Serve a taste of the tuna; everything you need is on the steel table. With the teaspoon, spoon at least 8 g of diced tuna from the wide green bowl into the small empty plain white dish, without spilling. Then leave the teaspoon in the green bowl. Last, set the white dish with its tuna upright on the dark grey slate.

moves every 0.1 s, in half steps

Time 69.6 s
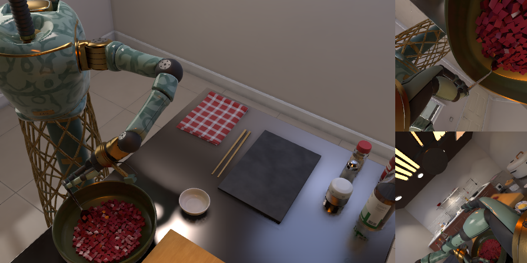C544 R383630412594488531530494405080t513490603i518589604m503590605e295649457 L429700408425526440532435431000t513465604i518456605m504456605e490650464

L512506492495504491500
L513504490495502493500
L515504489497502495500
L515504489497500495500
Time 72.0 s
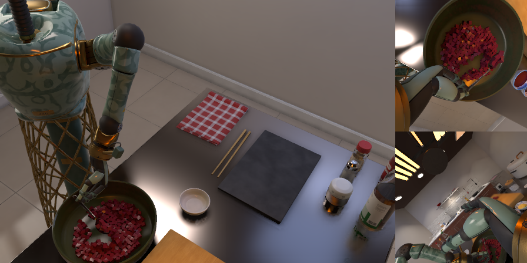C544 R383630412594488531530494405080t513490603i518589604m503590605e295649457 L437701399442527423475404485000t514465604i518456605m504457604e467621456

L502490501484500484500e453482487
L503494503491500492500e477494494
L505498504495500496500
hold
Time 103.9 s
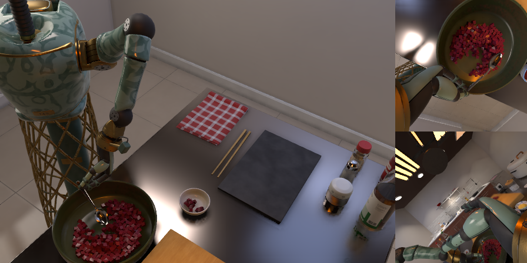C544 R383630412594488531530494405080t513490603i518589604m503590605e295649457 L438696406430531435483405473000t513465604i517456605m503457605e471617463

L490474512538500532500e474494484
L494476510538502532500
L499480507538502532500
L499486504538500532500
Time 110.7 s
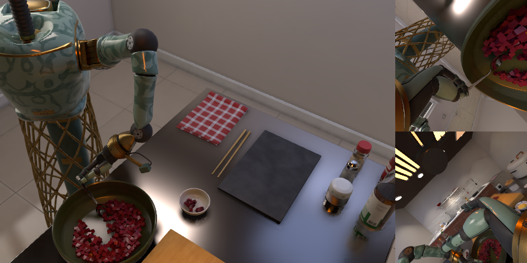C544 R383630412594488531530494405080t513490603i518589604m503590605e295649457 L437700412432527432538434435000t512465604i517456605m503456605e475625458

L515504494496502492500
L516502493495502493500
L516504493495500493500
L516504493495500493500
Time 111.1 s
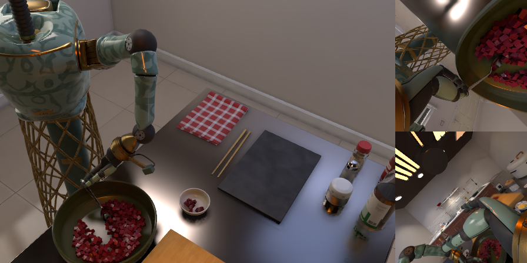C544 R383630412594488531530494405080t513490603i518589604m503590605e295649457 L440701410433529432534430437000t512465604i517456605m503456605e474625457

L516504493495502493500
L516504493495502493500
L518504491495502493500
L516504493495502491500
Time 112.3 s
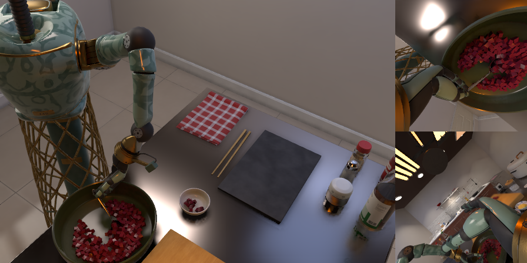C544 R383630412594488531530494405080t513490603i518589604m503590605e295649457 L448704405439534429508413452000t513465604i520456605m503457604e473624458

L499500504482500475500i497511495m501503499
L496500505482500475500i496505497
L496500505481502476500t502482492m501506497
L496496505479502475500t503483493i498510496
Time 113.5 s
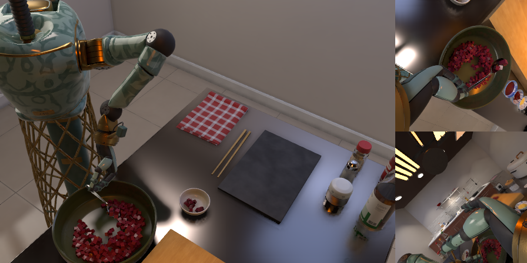C544 R383629412594488531530494405080t513490603i518589604m503590605e295649457 L444699406454524414465407493000t513465604i517456605m503457605e485630466

L500500503498500499500i500514494m500504498
hold
Li498512495
Li497509496
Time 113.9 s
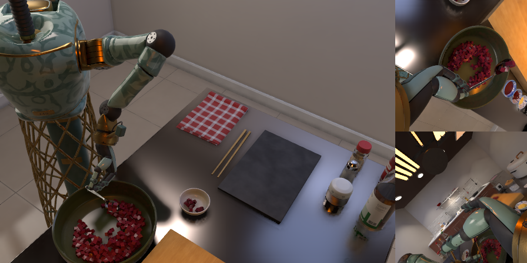C544 R383630412594488531530494405080t513490603i518589604m503590605e295649457 L444699406454524414464407493000t513465604i520457605m503456605e485630466

hold
Li499512494
hold
hold
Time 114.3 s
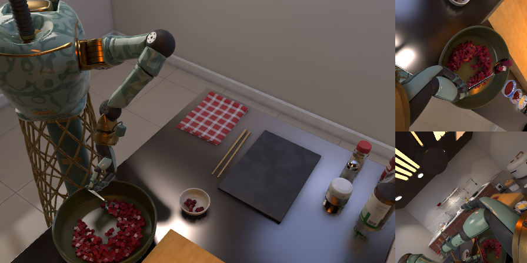C544 R383629412594488531530494405080t513490603i518589604m503590605e295649457 L444699406454524414465407493000t513465604i520457605m503456605e485630466

Li497510496
hold
hold
Lt502485494i499514494
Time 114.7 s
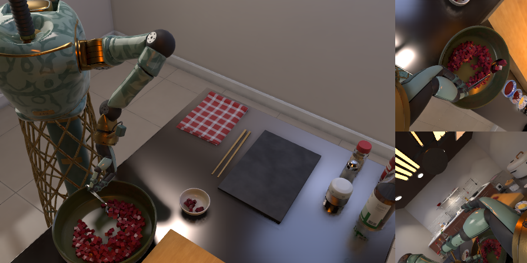C544 R383630412594488531530494405080t513490603i518589604m503590605e295649457 L444699406454524414465407493000t513465604i517455606m503457605e485630466

hold
hold
Li495506497
Lt502488495i496503498
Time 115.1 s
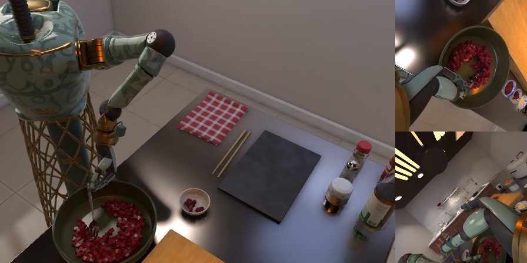C544 R383629412594488531530494405080t513490603i518589604m503590605e295649457 L444699406454524414464407493000t513460602i521462604m503457605e485630466

Lt501494498i496502499m501503499
Li497505498
hold
Li499508497
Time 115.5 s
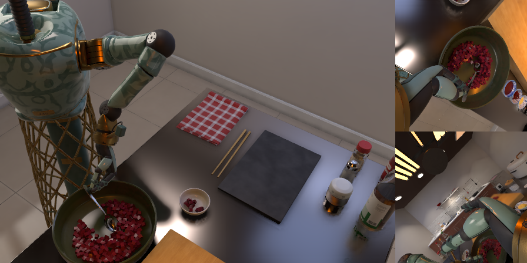C544 R383630412594488531530494405080t513490603i518589604m503590605e295649457 L444699406454524414464407493000t510459602i517459605m503456605e485630466

Lt504493497m501505497
Lt504491496i499508496m501506497
Lt504488495i499510496
Lt505486493i499511495m500507496
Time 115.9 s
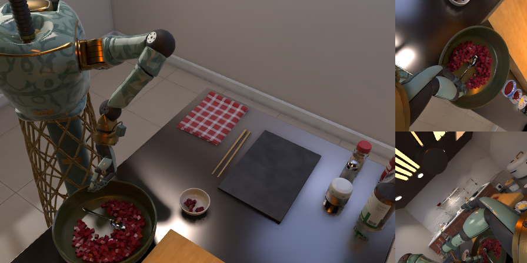C544 R383629412594488531530494405080t513490603i518589604m503590605e295649457 L444699406454524414464407493000t510459602i517461604m504456605e485630466

Lt505484492i499512494m500508496
Lt505482490i498513493m501509495
Lt505484492i499511494
Lt503492496i500505498m501505498
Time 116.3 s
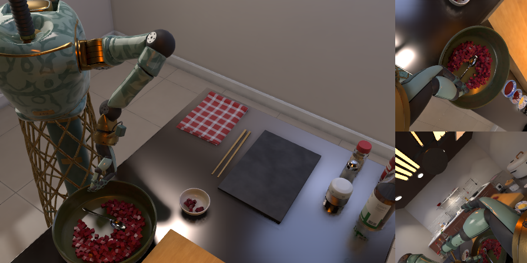C544 R383630412594488531530494405080t513490603i518589604m503590605e295649457 L444699406454524414464407493000t510458602i517463604m504456605e485630466

Lt502500499i501499500m499502499
Lt501504501i502497502m499501500
hold
Lt501503500
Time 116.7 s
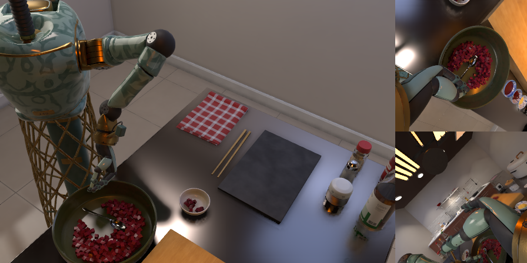C544 R383630412594488531530494405080t513490603i518589604m503590605e295649457 L444699406454524414464407493000t511460602i519460604m503456606e485630466

hold
Lt500502500
hold
hold
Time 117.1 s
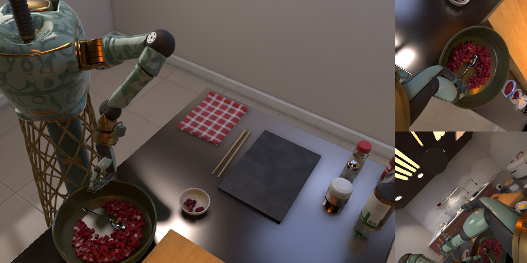C544 R383630412594488531530494405080t513490603i518589604m503590605e295649457 L444699406454524414464407493000t510461601i519460605m503457606e485630466

hold
hold
hold
hold
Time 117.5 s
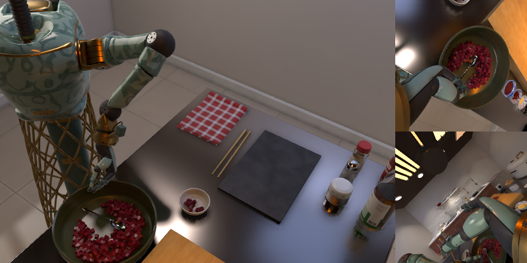C544 R383630412594488531530494405080t513490603i518589604m503590605e295649457 L444699406454524414464407493000t510461601i519460605m503457606e485630466

hold
Le506510499
Li501498501e516524506
Le521532509
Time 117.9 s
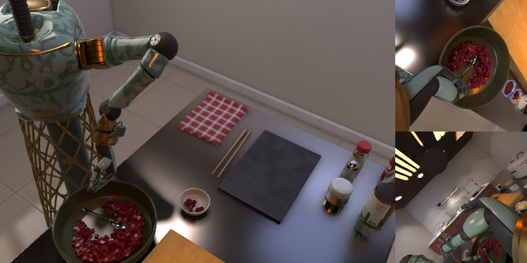C544 R383630412594488531530494405080t513490603i518589604m503590605e295648457 L444699406454524414464407493000t510461601i520459605m503457606e487632467

L502500501505498497500t500502500e506512499
L505500497519496490500e468466479
L505500491531494482500
L506496487539490475500t500501501e407420456
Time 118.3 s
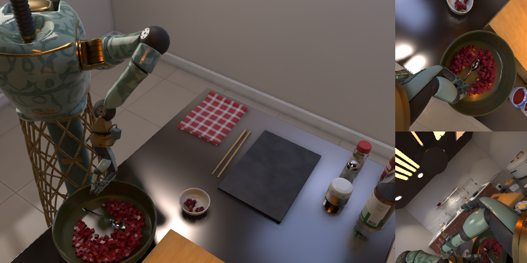C544 R384629412594488531530494405080t513490603i518589604m503590605e295649457 L446700405461542418456413477000t511462601i520458605m503457606e481627464

L506494484540488474500i500501500m500501499e407442459
L506496484542486475500e425474458
L506498487545488475500
L506500490546488476500i499501500
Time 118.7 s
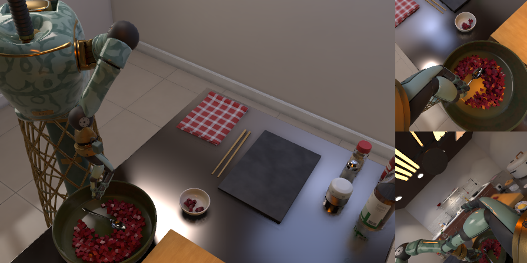C544 R383630412594488531530494405080t513490603i518589604m503590605e295649457 L447699401479573434444436447000t511462602i520459605m503457605e465619455

L507502488546488476500m501501500
L506502487545490475500t499500500
L504500485542490475500
L506500484540490476500
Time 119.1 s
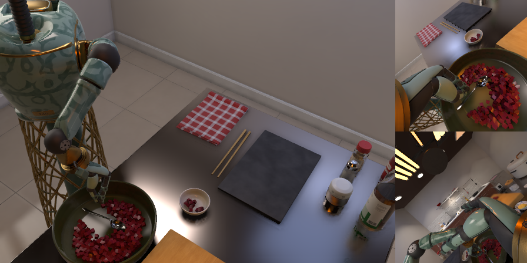C544 R383630412594488531530494405080t513490603i518589604m503590605e295649457 L449700398499592462440469426000t510462602i519459605m503457606e454627444

L506500487535490480500
L507500495523494485500
L504500501509496492500
L505500504503498497500
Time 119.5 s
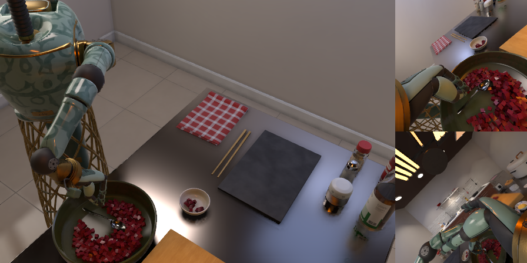C544 R383630412594488531530494405080t513490603i518589604m503590605e295649457 L449701396509597477441486420000t510462602i519459605m504457606e445637438

hold
hold
hold
hold
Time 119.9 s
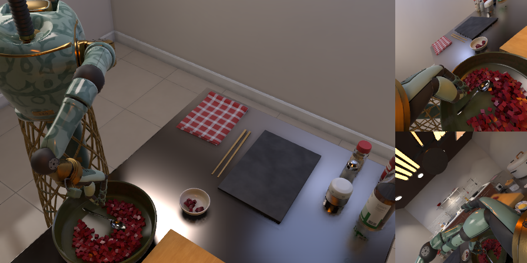C544 R383630412594488531531494405080t513490603i518589604m503590605e295649457 L450701396509597477441487420000t510462602i519459605m504457606e445638438

hold
Lm500501499
Lt499504501i500495501m500503497
Lt498518504i500481504m501509488
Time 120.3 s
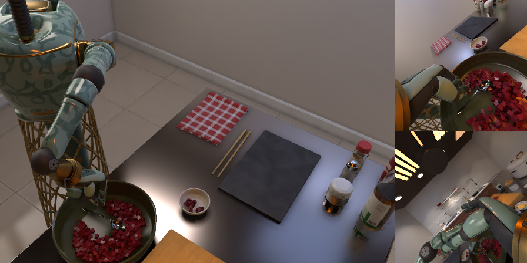C544 R383630412594488531530494405080t513490603i518589604m503590605e295649457 L449701396509597477441487420000t510463602i519458605m503458605e445638438

Lt497531504i499467503m501511472
Lt499541500i496459499m502506465
Lt502532498i497470497m501499472
Lt503521497i497481496
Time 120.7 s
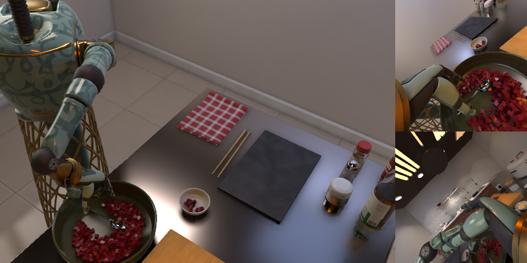C544 R383630412594488531530494405080t513490603i518589604m503590605e295649457 L450701396509597477441487420048t510503605i516419607m505465568e445638438

Lt502511498i497489497
Lm500499497
Lt501503499m500499497
Lt501501500i499498499
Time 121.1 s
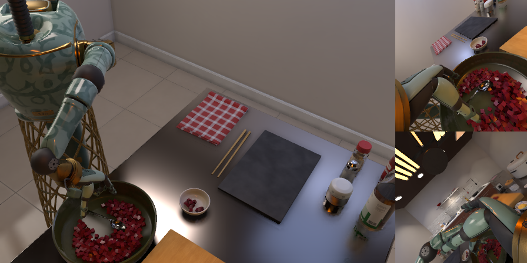C544 R383630412594488531530494405080t513490603i518589604m503590605e295649457 L449701396509597477441487420060t511511603i514413604m505464563e445638438

hold
Lt501491500i499507500
L503504505t501486497i499512493
L503510505t501486493i500512491
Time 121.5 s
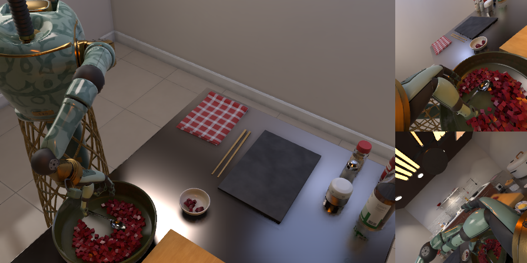C544 R383630412594488531530494405080t513490603i518589604m503590605e295649457 L450701396509597477441487420044t513501602i513424603m505463563e445638438

L502512504t500487487i500511486
L502512504t500489489i500510491
L502514507t500489493i500510495
L502514507t501490497i501510499
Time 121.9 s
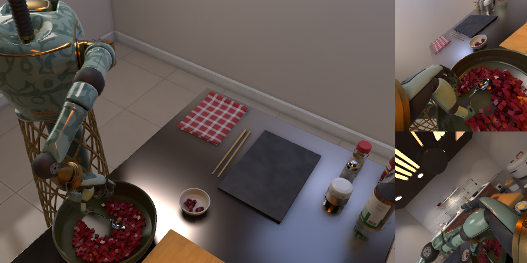C544 R383630412594488531530494405080t513490603i518589604m503590605e295649457 L450704396509597477441487420025t513487591i513436591m505463563e445640437

L503512505t501490499i500505500
L502512504t501498500i501505500
L502514504i500504500
L503514505t500502500
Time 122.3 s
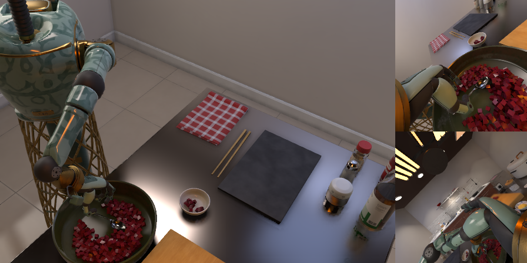C544 R383630412594488531530494405080t513490603i518589604m503590605e295649457 L450707396509597477441487420017t514482591i514442591m505463563e445642437

L502512507t500499500
L502512507t500496500
L502514504t500499500i500501500
L502514504t500498499i500503499m500500498
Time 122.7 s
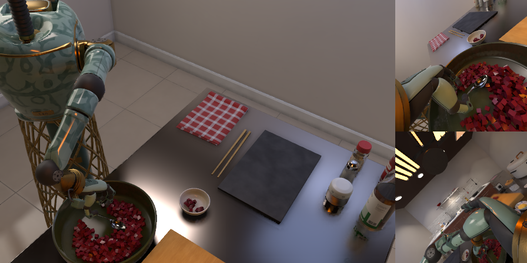C544 R383630412594488531530494405080t513490603i518589604m503590605e295649457 L450710396509597477441487420014t514480591i514443591m505463563e445643437

L502512504t500500499i500501500m500500499
L503512505t500497499i500502499m500500499
L503512505t500498501i500498501m500500501
L502510507
